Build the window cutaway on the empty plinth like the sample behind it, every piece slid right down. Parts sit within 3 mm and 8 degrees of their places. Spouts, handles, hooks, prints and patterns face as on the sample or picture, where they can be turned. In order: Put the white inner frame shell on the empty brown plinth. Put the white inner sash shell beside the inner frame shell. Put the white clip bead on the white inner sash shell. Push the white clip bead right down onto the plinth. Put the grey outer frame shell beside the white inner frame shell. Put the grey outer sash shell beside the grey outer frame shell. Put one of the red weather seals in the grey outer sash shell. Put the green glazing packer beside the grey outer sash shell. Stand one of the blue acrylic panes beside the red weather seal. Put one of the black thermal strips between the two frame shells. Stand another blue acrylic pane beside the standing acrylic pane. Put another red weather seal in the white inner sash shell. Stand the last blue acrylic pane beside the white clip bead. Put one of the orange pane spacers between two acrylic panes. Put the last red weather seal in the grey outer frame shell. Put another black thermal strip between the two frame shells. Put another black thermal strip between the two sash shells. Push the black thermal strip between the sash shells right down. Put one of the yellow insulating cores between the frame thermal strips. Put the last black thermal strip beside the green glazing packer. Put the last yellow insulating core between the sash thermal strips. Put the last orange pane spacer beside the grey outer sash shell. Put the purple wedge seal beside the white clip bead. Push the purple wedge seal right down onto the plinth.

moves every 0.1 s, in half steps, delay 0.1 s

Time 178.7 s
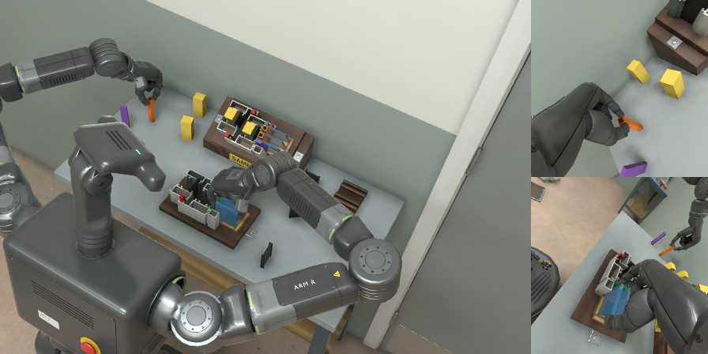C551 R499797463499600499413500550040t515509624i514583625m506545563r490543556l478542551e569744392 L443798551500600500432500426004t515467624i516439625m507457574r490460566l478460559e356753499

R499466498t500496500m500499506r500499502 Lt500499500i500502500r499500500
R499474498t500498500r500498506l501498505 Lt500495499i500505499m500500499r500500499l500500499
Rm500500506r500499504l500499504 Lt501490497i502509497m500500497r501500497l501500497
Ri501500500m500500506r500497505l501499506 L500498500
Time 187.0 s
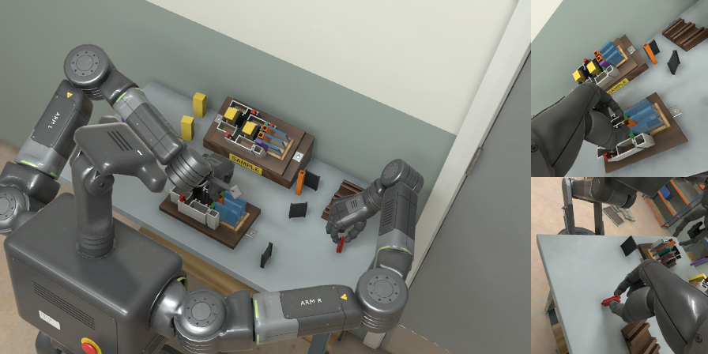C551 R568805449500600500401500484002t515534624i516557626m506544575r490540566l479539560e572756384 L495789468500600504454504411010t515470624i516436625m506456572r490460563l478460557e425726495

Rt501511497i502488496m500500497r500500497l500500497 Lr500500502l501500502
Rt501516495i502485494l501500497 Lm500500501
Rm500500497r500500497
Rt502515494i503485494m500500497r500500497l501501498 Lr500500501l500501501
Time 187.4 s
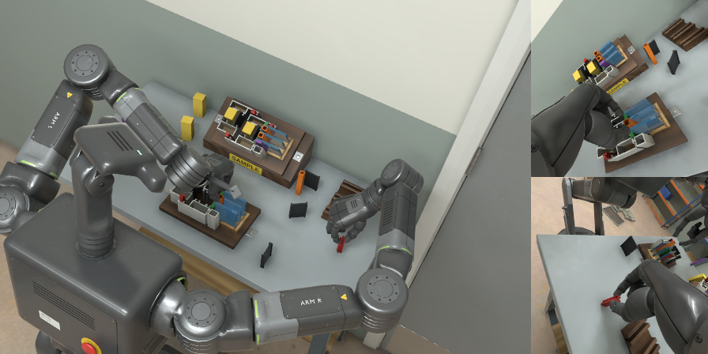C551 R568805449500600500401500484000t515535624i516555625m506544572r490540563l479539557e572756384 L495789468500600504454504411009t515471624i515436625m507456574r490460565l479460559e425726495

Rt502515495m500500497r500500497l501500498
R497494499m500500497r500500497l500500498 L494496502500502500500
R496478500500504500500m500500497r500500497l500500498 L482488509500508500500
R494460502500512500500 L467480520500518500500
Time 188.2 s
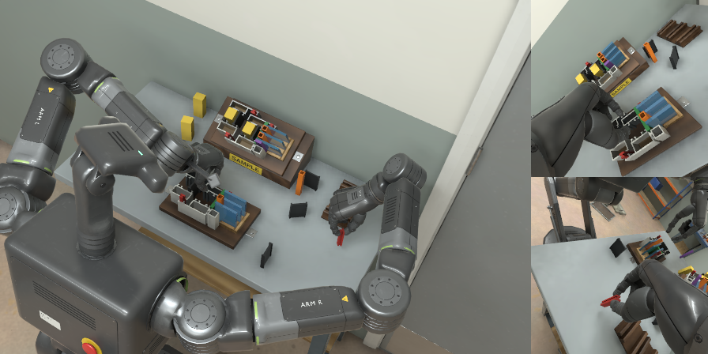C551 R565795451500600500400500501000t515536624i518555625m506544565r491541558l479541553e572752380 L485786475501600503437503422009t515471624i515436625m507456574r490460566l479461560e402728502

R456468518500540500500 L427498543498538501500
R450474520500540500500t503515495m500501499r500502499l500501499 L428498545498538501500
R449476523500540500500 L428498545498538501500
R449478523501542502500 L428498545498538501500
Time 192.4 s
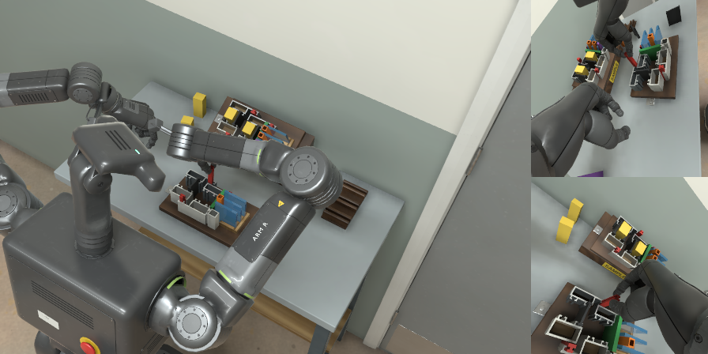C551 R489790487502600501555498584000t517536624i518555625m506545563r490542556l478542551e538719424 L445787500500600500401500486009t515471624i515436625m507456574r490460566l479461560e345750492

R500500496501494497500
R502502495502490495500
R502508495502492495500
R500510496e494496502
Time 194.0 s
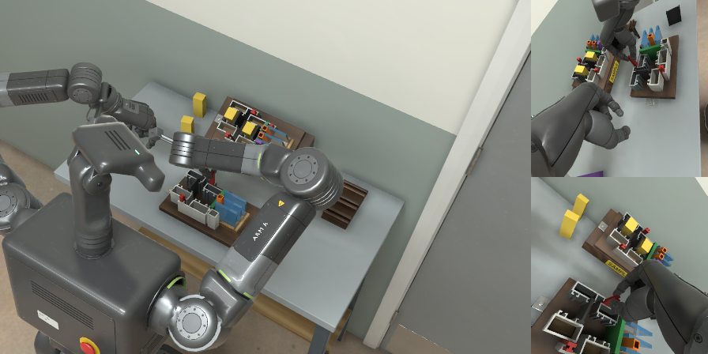C551 R489795487504600501551497586000t517536624i518555625m506545563r490542556l478542551e539720425 L445787500500600500401500486009t515471624i515436625m507456574r490460566l479461560e345750492

hold
R501504497
R501508497
R501516497
R498526496
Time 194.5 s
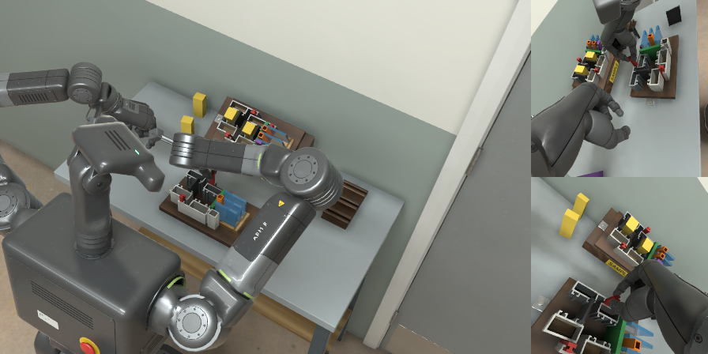C551 R489796487503600501551497586000t517536624i518555625m506545563r490542556l478542551e539721426 L445787500500600500401500486009t515471624i515436625m507456574r490460566l479461560e345750492

R500532496
R501532497
R501524497
hold
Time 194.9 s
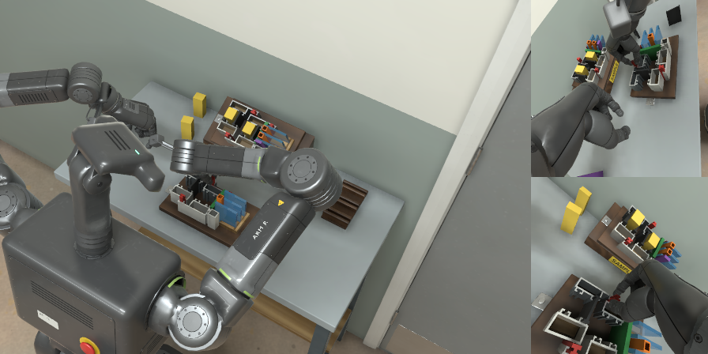C551 R489801487503600501551497586000t517536624i518555625m506545563r490542556l478542551e539724428 L445787500500600500401500486009t515471624i515436625m507456574r490460566l479461560e345750492

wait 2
R500500496t501508498i500493498
Rt499500500i500499500
R500498496t500499500i500501500
R498498496t500498500i500501500
R498490494t500498500i500502500
R498482496t500497500i500502500
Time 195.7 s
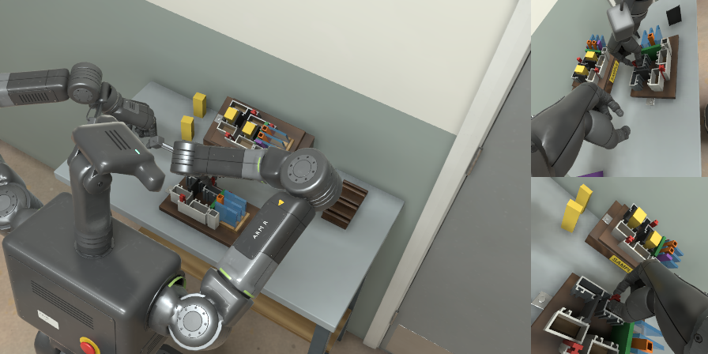C551 R489801487503600501551497586003t517534624i517558626m506545563r490542556l478542551e539724428 L445787500500600500401500486009t515471624i515436625m507456574r490460566l479461560e345750492

R500472496t500498500i500502499
R501468497i500502499e497480488
R501476497m500500501r500500501l500500501
Rt499500500i499502500m500498504r500500503l500498504
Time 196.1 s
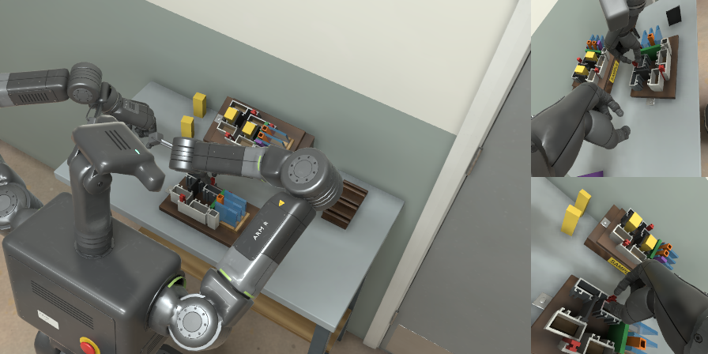C551 R489796487503600501551497586006t517532624i517560625m506545563r490542556l478542551e539720426 L445787500500600500401500486009t515471624i515436625m507456574r490460566l479461560e345751492

Ri499502500m500498507r500499504l500499503
Rt499499500m500499507r500498507l501498505
R501498497i499501500l500500503
R507488495r500500503l500500503 L512494493t500507500i500493500
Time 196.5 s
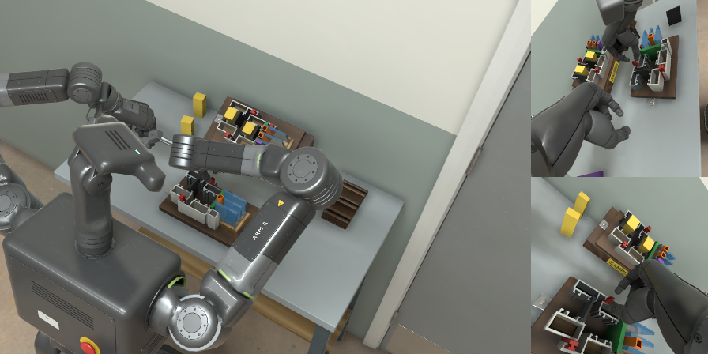C551 R489796487504600501551497586007t516531624i516563625m506543570r490541562l478540556e539720426 L445787500500600500401500486009t515471624i515436625m507456574r490460566l479461560e345751492

R520470490t499500500m500500502r500500502l500500502 L530488490t500513500i500487500
R546460481m500500502r500500502 L560484482t500517500i500483500
R578460470501500502500m500500502 L591488474t500515500i500486500e581464545
R601470461m500500502l501500501 L612492467
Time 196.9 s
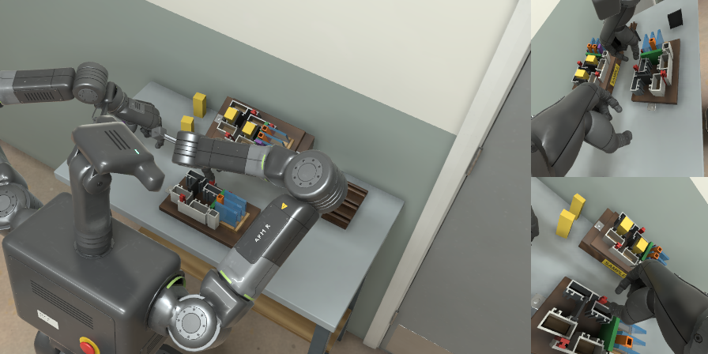C551 R495791485504600501551497586008t515531624i516563625m507543572r490540565l478540558e546719417 L452785498500600500401500486031t515485624i515421625m507456574r490460566l479461560e354747497

R612478456499500503500r500500501e570508402 L620496466
R612484456 L618498467
R612486456l500499501 L616500467
R609490455m500501500 L616502466
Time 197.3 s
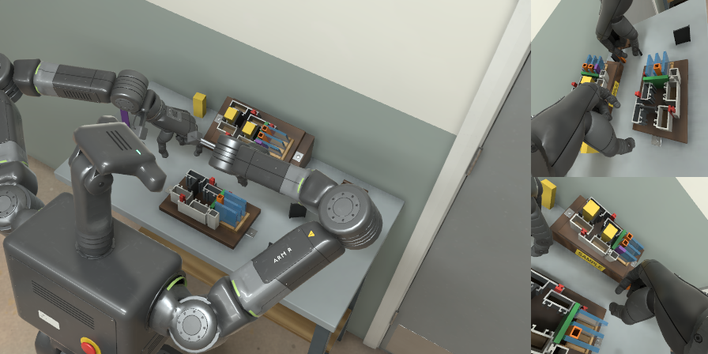C551 R516787477502600501551498586007t515531624i516563625m507543574r490540566l479540559e559722397 L476785492499600500401499486040t515491624i515416625m507456574r490460566l479461560e378741505

R612494456e547538394 L617504465e624484507
R612496456e537538396 L618504467e623484499
R612496456498500501500e529542402 L616506467e621488489
R610496457e522546407 L614508468e618498482
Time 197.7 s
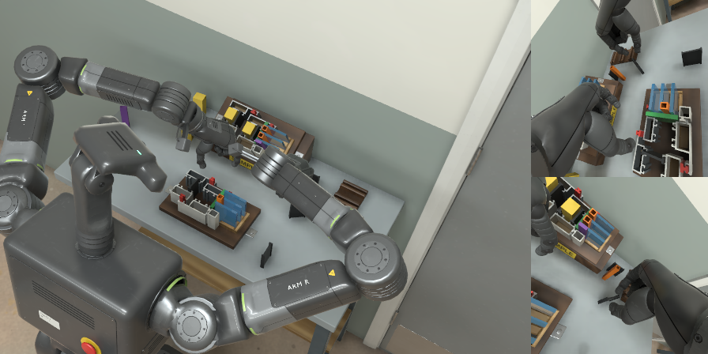C551 R538786468502600501551498586008t515531624i516563625m507544574r490540566l479539560e567730377 L499786486499600500401499486040t515491624i515416625m507456574r490460566l479461560e403738506

R612498456499502503500e516548413 L614510468e618500476
R610500457e510546420 L615512470
R608502458 L614516468
R595504463 L611524470
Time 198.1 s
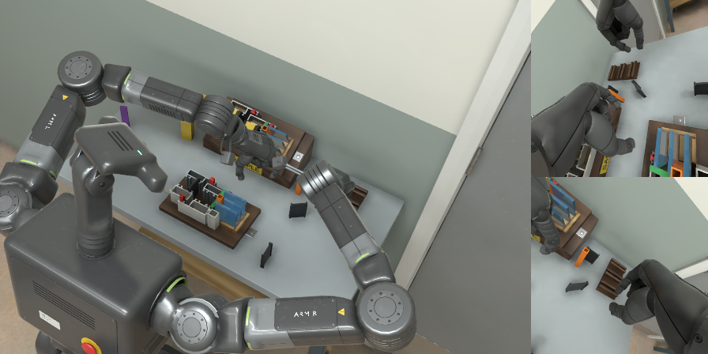C551 R561786460500600500551500586008t515531624i516563625m507544574r490540566l479539560e570739361 L522788480499600500401499486040t515491624i515416625m507456574r490460566l479461560e426739500

R577502471 L605532472
R550500480 L584540478e585552461
R522498491 L553546487e555554475
L522540495
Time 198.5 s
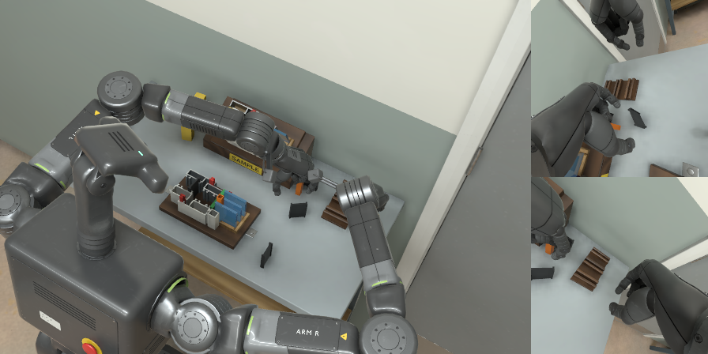C551 R575787454500600500551500586008t515531624i516563625m507544574r490540566l479539560e570744355 L542796474499600500401499486040t515491624i515416625m507456574r490460566l479461560e443747492

L504520500
R496496500
hold
hold
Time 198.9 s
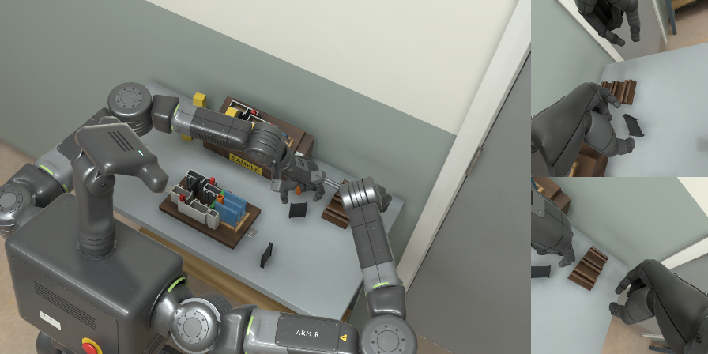C551 R575787455500600500551500586008t515531624i516563625m507544574r490540566l479539560e570744355 L544800474499600500401499486040t515491624i515416625m507456574r490460566l479461560e443749492

hold
hold
R496496500
R494496500 L494498502
hold
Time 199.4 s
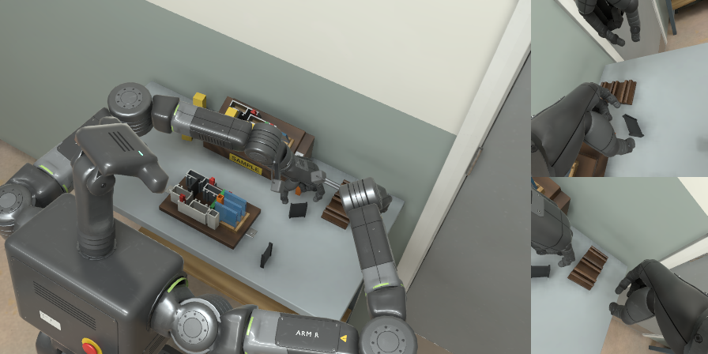C551 R575787455500600500551500586008t515531624i516563625m507544574r490540566l479539560e570744355 L544800474500600500401500486040t515491624i515416625m507456574r490460566l479461560e443749492

hold
hold
L497508497t500495500i500503500
L497518497t500493500i500505500
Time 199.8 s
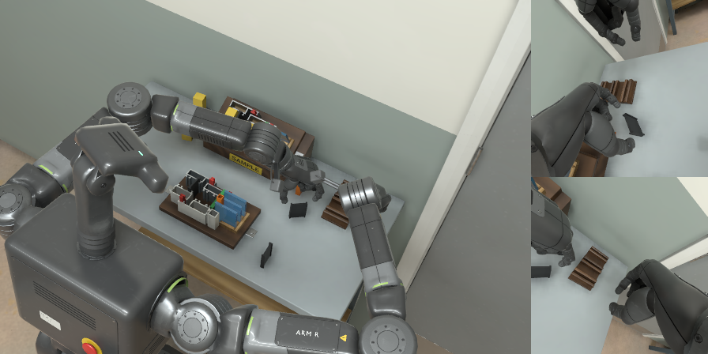C551 R575787455500600500551500586008t515531624i516563625m507544574r490540566l479539560e570744355 L544800474500600500401500486039t515491624i516416625m507456574r490460566l479461560e443750492

L497526497i500505500
L497524499t500496500i500505500e503526501
L497516499t500497500i500505500
Lt500497500i500505500
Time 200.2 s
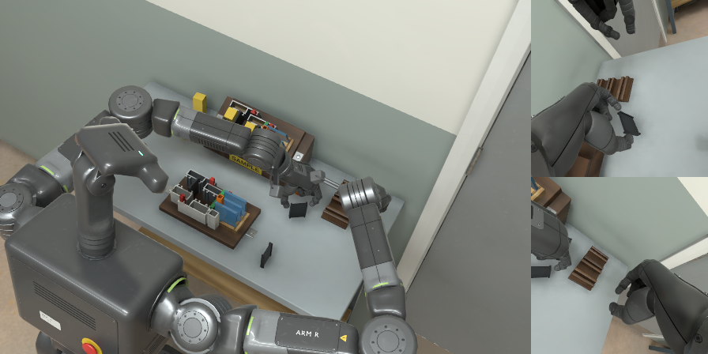C551 R575787455500600500551500586008t515531624i516563625m507544574r490540566l479539560e570744355 L544805474500600500401500486029t515484624i516423625m507456574r490460566l479461560e443754493

Lt500497500i500504500
Lt500497500i500504500
Lt500496500i499504500
Li500504500
Lt500496500l500500499
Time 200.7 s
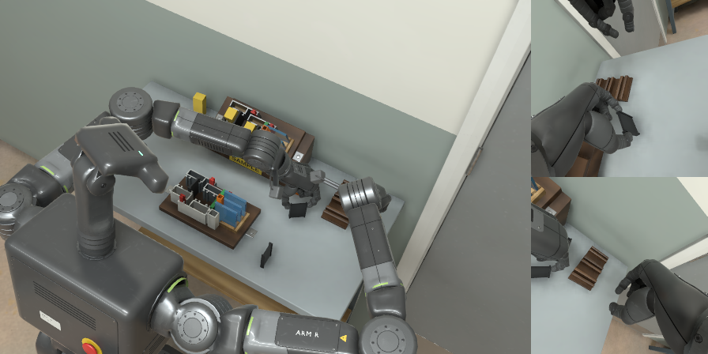C551 R575787455500600500551500586008t515531624i516563625m507544574r490540566l479539560e570744355 L544805474500600500401500486024t515481624i515427625m507456574r490460566l479461560e443754493

Lt501486498i502514497m500500497r500500497l500499498
Lt502477494i503522493l501500497
Lt502475493i503524492m500500497r500500497l501499497
Lt502474493i503525492m500500497r500500497
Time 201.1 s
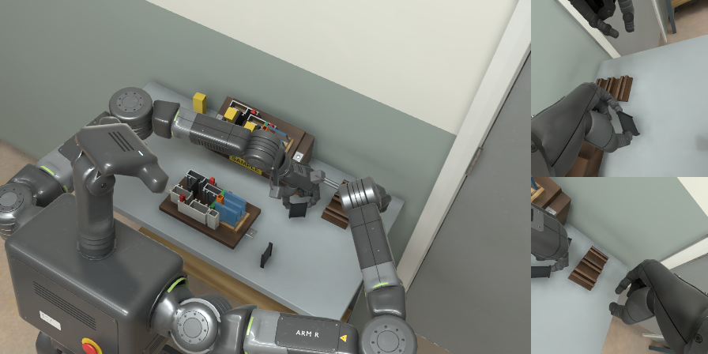C551 R575787455500600500551500586008t515531624i516563625m507544574r490540566l479539560e570744355 L544805474500600500401500486021t515479624i516429625m507456571r490460563l479461557e443754493

Lm500500497l501500498
Lm500500497r500500497l500500498
Lm500500497r500500497l500500498
L497494499
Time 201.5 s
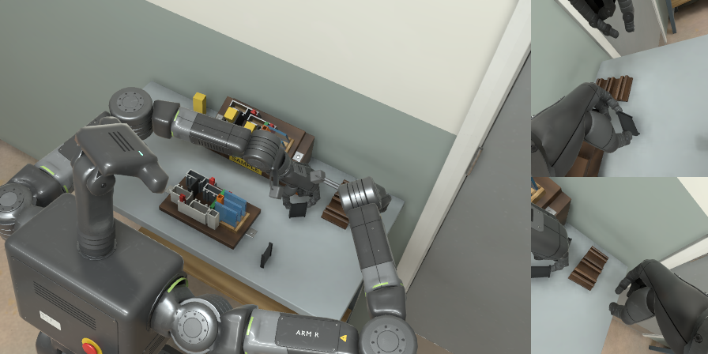C551 R575787455500600500551500586008t515531624i516563625m507544574r490540566l479539560e570744355 L544805474500600500401500486021t515479624i515429625m507456567r491460560l479460554e443754493

L496476500500496500500m500500497r500499497l500499498
L492452501500492500500
L474428504500482500500m500500497l500499498
L451416507500474500500m500499498r499499499
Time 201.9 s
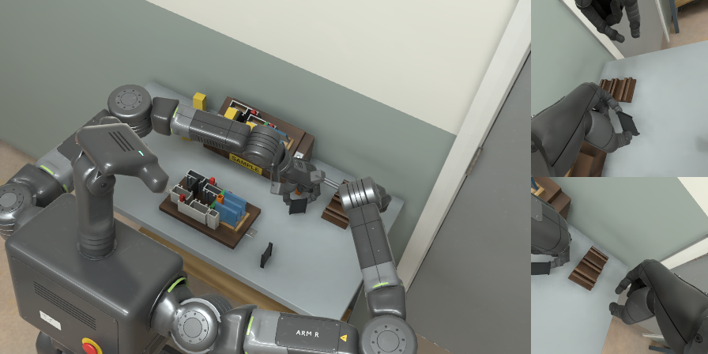C551 R575787455500600500551500586008t515531624i516563625m507544574r490540566l479539560e570744355 L542798475499600500402499480021t515479624i515429625m507456564r491459557l479459552e442749493

L424420514500468500500e444434521
L405432517500466500500
L394450520500464500500r500499499l500499499
L389462520501464502500
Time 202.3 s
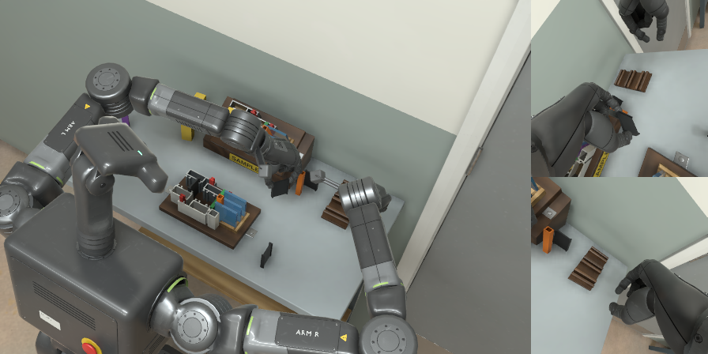C551 R575787455500600500551500586008t515531624i516563625m507544574r490540566l479539560e570743355 L526785478500600500409500459022t515479624i515429625m507455563r490458557l478459551e429738498

R498498501 L387474520499466503500
L385480521499466503500e420470520
L381488521499466503500
L381494521499464503500
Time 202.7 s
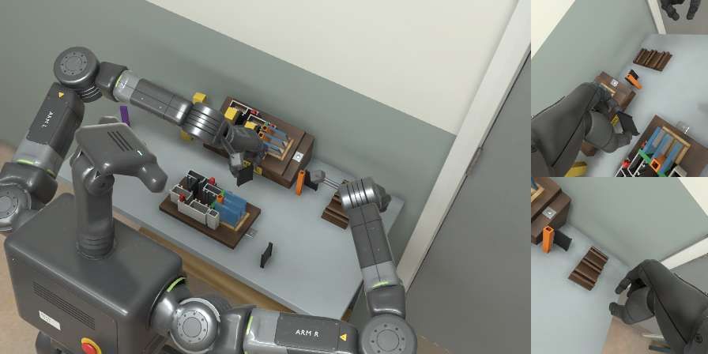C551 R575787455500600500551500586008t515531624i516563625m507544574r490540566l479539560e570744355 L504781482500600500421500439022t515479624i515429625m507455563r490457556l478458551e412732502

L383502520499464503500
L385508521499464503500e417494508
L389522520499466503500e420498505
L397532518501468502500
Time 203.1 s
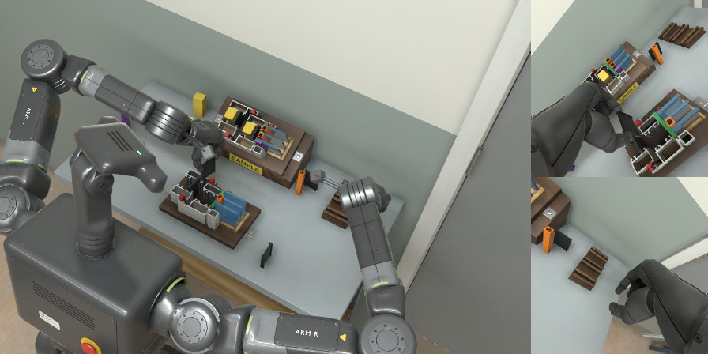C551 R575787455500600500551500586008t515531624i516563625m507544574r490540566l479539560e570743355 L482782486500600499438499422022t515479624i515429625m507455563r490457556l478458551e396731504

L427544513501476502500
L460544508498484501500
L484532502
hold
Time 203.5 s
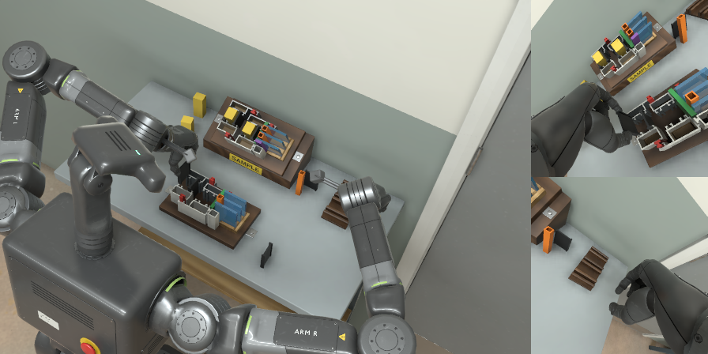C551 R575787455500600500551500586008t515531624i516563625m507544574r490540566l479539560e570743355 L472790488499600498448498414022t515479624i515429625m507455563r490457556l478458551e389735505

hold
hold
L499500498
L500504500
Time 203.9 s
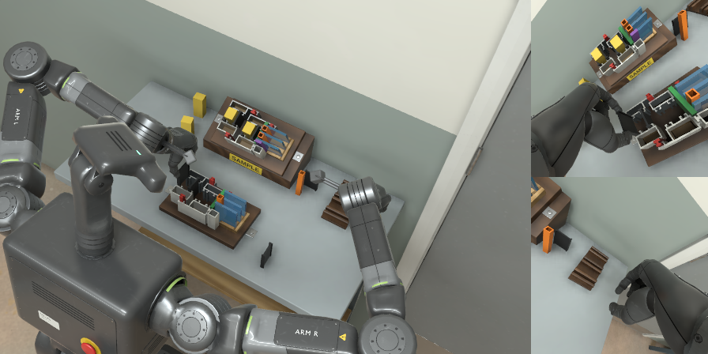C551 R575787455500600500551500586008t515531624i516563625m507544574r490540566l479539560e570743355 L472791488499600499448498415022t515479624i515429625m507455563r490457556l478458551e389735505

L500508500500498500500
L498508501
L497506499
Lt501474493
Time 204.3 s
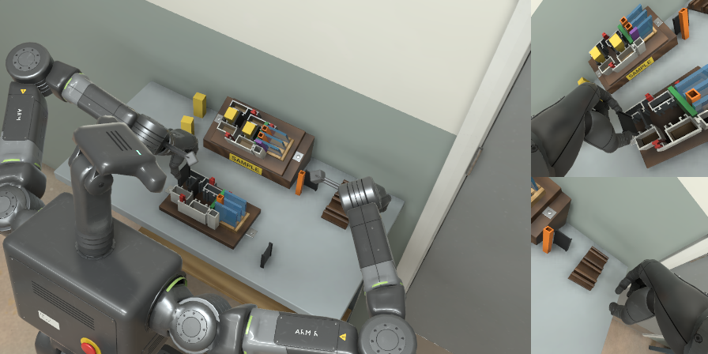C551 R575787455500600500551500586008t515531624i516563625m507544574r490540566l479539560e570743355 L472792488499600499449498414022t515479624i515429625m507455563r490457556l478458551e390736505

hold
hold
hold
hold
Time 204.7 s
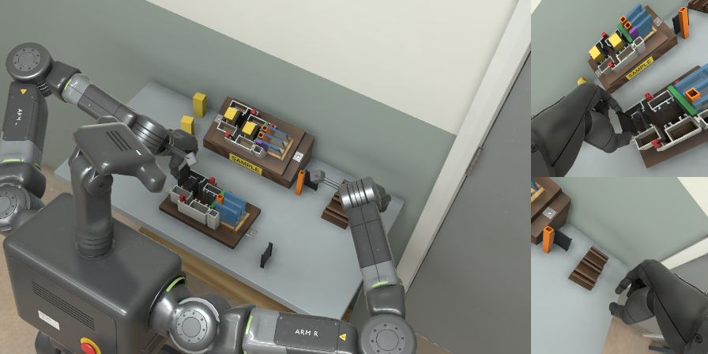C551 R575787455500600500551500586008t515531624i516563625m507544574r490540566l479539560e570743355 L472792488499600499449498414022t514479624i515429625m507455563r490457556l478458551e390736505

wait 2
L497504499500498500500
L497508499500496500500
L497518499
L497524499
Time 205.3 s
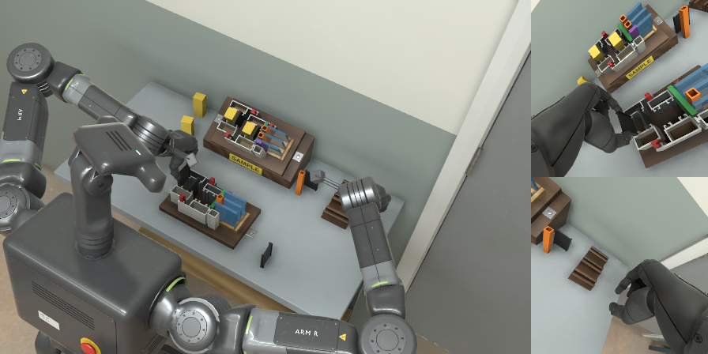C551 R575787455500600500551500586008t515531624i516563625m507544574r490540566l479539560e570743355 L472793488499600499450498413022t514479624i515429625m507455563r490457556l478458551e391737506

L497530497
L497532499
L497534499
L497532499
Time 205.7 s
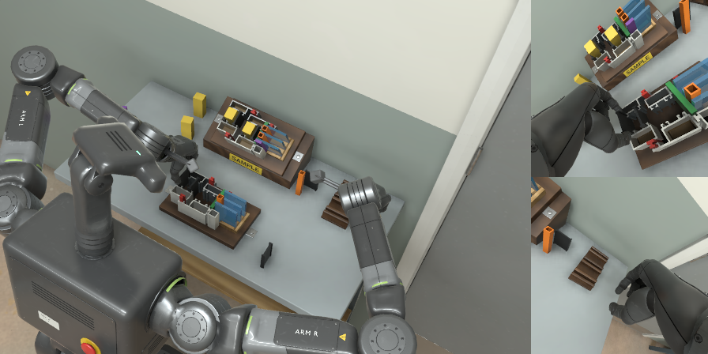C551 R575787455500600500551500586008t515531624i516563625m507544574r490540566l479539560e570743355 L472799488499600499450498413022t514479624i515429625m507455563r490457556l478458551e392740507

L497522499
hold
hold
Lt504474493
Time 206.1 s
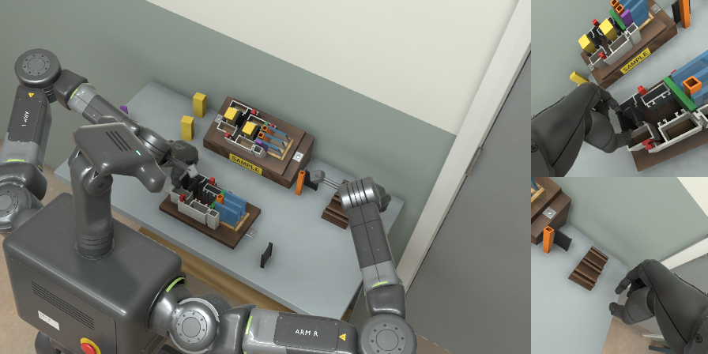C551 R575787455500600500551500586008t515531624i516563625m507544574r490540566l479539560e570743355 L472802488499600499450499413022t514479624i515429625m507455563r490457556l478458551e392742507

hold
L495502498t502486497i502513497
L495500498t499500500i500501500e501492497
L494498496t500501500i500499500
Lt500502500i500499500
L496494495t500502500i500499500
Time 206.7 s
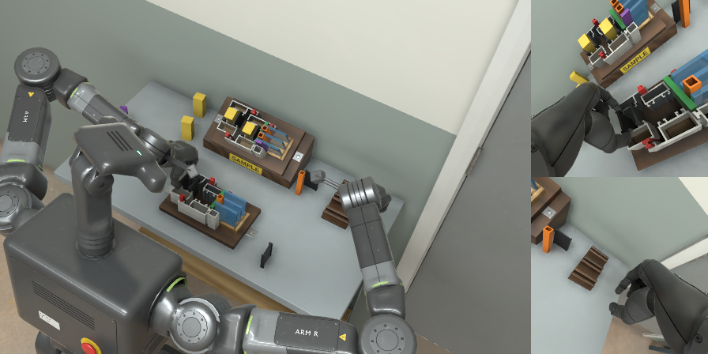C551 R575787455500600500551500586008t515531624i516563625m507544574r490540566l479539560e570744355 L472802487499600498450498413025t513480624i515426625m507455563r490457556l478458551e392741507

L497488497t500503500i500499500
L497478497t501504500i500497500m500501504r500500503l500501503
L497468499i500496500m500501506r500501504
L498470501i500496500m500500506r500502507l501502506
